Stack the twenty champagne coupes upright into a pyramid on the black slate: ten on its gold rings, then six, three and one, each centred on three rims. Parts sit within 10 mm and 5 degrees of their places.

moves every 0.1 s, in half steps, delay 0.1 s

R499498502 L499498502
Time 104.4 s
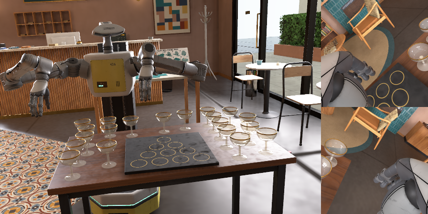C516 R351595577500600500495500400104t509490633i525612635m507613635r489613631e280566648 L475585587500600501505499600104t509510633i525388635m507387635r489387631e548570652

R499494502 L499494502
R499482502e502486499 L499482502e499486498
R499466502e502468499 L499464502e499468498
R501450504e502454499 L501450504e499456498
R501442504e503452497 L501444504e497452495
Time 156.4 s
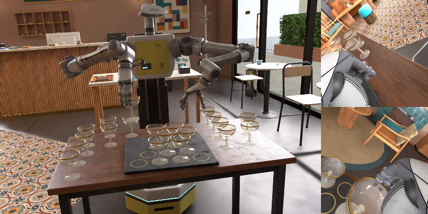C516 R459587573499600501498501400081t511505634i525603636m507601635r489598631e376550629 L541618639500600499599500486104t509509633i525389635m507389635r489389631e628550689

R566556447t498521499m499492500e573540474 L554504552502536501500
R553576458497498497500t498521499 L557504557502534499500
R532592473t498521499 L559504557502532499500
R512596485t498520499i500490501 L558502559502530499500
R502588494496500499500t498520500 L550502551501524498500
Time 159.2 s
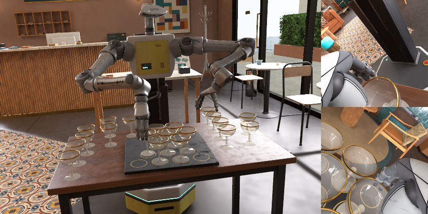C516 R473626562497600499499499400081t511505634i525603636m507601635r489597631e395571626 L565629661500600500584500446104t509509633i525389635m507389635r489389631e634544706

Rt498519499
Rt498519499 L499498502
Rt497519499
Rt498513500i500493501m500495500 Lt501496500i500502500m500502500r500502500
Rt499504500i500498500m500498500 Lt501493501i500505500m500505500r500505500
Rt500499500i500501500m500501500 Lt502491500i500508500m500509500r500508500
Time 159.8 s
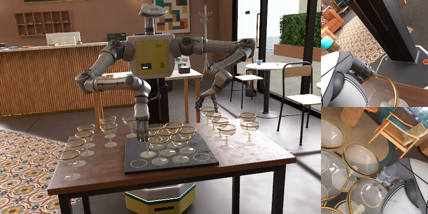C516 R473627562497600499499499400082t511504634i525603636m507601635r489597631e395571626 L565631661500600500584500446100t509506634i525391636m507390635r489390631e634545706

Rr500501500 Lt501495500i500509500m500510500r500510500
Ri500501500m500501500r500502500 Lt501496500i500504500m500505500r500505500
Rt500499500i500501500m500501500 Lt500499500m499500500r500504500
Rt500497500i500503500m500504500r500504500 L498498501t501482501i500507501m500503500r500503500
Rt499491500i500507500m500507500r500509500 Lt502467499i499516501m500509500
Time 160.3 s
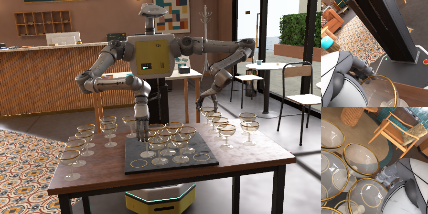C516 R473627562497600499499499400086t511502634i525605635m507603635r488599631e395571626 L565631661500600500584500446085t510500634i524399636m506398635r489401631e634545706

Rt499491500m499505500r500509500 Lt502459495i499522500m500512499
Rt499495500i499502500m499502500 Lt502463496m500513499
Ri499498500 L498496501t502465496i499523500m500514499r500506500
R499492502t500501500 L498488501t501469497i499521500m500513499
R499484502t500501500i500498500 L498476501t501471497i499519500m499512499r500505500
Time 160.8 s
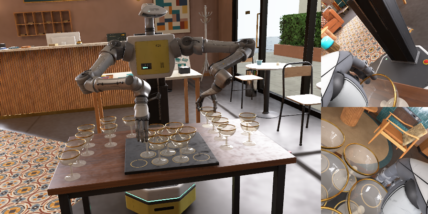C516 R473627562497600499499499400100t509493634i525609635m506609635r488608631e395571626 L565630661500600500584500446080t511495634i525400636m507398635r489403631e634545706

R497468503 L499456502t500473498i499517500m499511500e504466501
R494456500 L499434502500498500500t500475499i499515501m499509500e501456502
R479446492 L496412501500494500500t500478499i499512501m500508500r500503500
R462448486500502500500 L492400498500490500500t500480500i499510501m500507500
R439466473500504500500 L478396488500486500500t500481500
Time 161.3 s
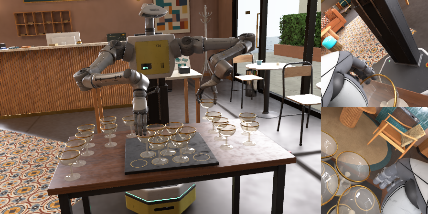C516 R471618560497600499499499400099t509494634i525608635m506609635r488608631e393567625 L565615661500600500585500448080t511496634i525400636m507399635r489403631e635536708

R423488464500506500500e463492513 L461404475500484500500t500481500
R414502458501508498500e462502519 L439428457502484501500t500477499i499513500
R412504459501510498500 L423454442502482501500t500474499i499515501m499509500
R412506459500512500500 L414484435500480500500t500474499
R413504460498512499500 L412504435499478502500t500475499i499514501
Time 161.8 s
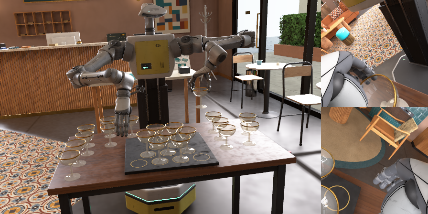C516 R451616550498600500493500400099t509494634i525608635m506609635r488608631e383564628 L551596650501600500592499461080t511496634i525401636m506399635r489404631e633531701

R415504460498512499500 L410518434499478502500t500475499e464550410
R415504460499510498500 L410524436498478501500t500474498i499514500e456550411
R413504460499512498500 L410528434498480501500t500474498r501503500e454550417
R413504462500512500500 L410528434498480501500t500474498e447550419
R415504462500512500500 L412530435498480501500t500476499e444546425
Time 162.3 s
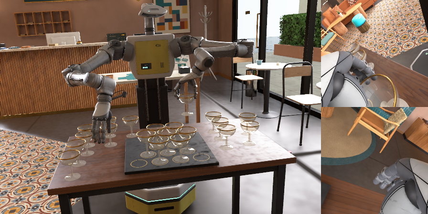C516 R429617539499600500482500402099t509494634i525608635m506609635r488608631e377562631 L529602633501600501598500479080t511496634i525401636m506399636r489404631e623543677

R415504460498512499500 L414528435496480501500t499479500i499511501m500507500r500503500e440542430
R415504460498512499500 L413528437496482501500t499483500i499509501m500506500r500502500e433544432
R417504461498510499500 L413530437498484501500t499485500i499507500e430540436
R423502463498508499500 L414530435498486501500t499484500i499509500
R432502469498506499500 L423530442498488501500t499482500i499510501
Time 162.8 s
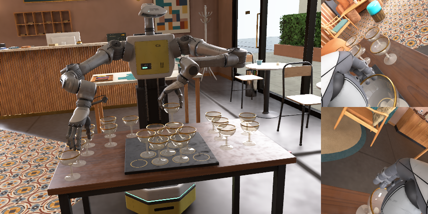C516 R407619528500600501473501404099t509494634i525608635m506609635r488608631e375560631 L506610615501600502600499495081t511497634i525400636m506399636r489404631e607554658

R445500475498506501500 L443534458t499482500
R457500482 L465538476t499484500i500509501
R474498489 L484534489t499483500
R487496494 L496524499t499480500i499511501
R496496499 L502512501t499479500
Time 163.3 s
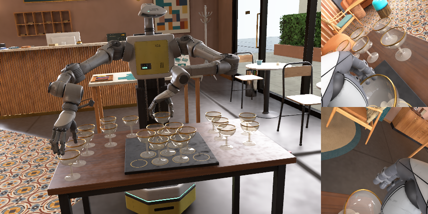C516 R395620522500600500470500405099t509494634i525608635m506609635r488608631e377559630 L495619606501600501600499499081t511497634i525400636m507399636r489404631e594561650

R499496502500502500500 Lt499479500
L501500502498500501500t499478499i499512500m500507499r501503500
Lt499475499i499514500m500508499
Lt499474498i499515500m500509499
Lt499475499i499513501m500508500r500503500
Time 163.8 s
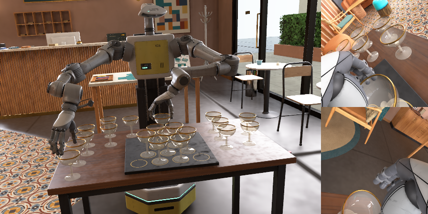C516 R395620521500600500469500405099t509494634i525608635m506609635r488608631e378559630 L495620606500600500600500499080t511497634i525401636m507399635r489404631e594562650

Lt499477499i499512500
R503496505 L503496503t498480500i499510501m499507500
R505496505 L505496504t498482500m499506500r500502500
Lt498483500i499509501
L503498503t498481500i500510501m500506500
Lt498478500i500512501m500507500r501503500
